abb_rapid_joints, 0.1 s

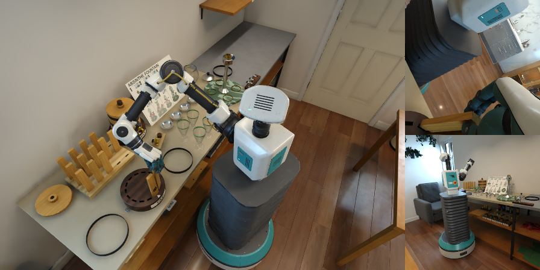R joints -20 139 99 -2 75 30, 422 -229 1010, 16 24 -96, -69 72 6, 9, tips 15 35 125, 22 58 126, 5 59 126, -10 40 66, -22 39 60. Torso joints 229. Base. Camera 632 333 1857, -44 -51 -74, -78 62 3
MoveAbsJ [-20.0,139.1,99.3,-2.3,75.4,29.6], vmax, fine, tool0;
g_MoveTo 9.3;
Set_thumb [15.0,34.5,124.7];
Set_index [21.8,58.3,126.1];
Set_middle [4.7,59.4,125.5];
Set_ring [-9.7,40.3,66.0];
Set_little [-21.7,38.9,59.8];
Set_torso [228.7];
Set_base [0.0,0.0,0.0];

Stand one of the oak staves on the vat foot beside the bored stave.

MoveAbsJ [-20.6,138.8,99.7,-2.6,74.5,29.3], vmax, fine, tool0;
g_MoveTo 0.0;
Set_thumb [15.1,45.2,121.6];
Set_index [21.2,52.2,123.8];
Set_middle [3.9,55.2,123.7];
Set_little [-21.5,38.9,59.3];
Set_base [0.0,0.1,0.0];
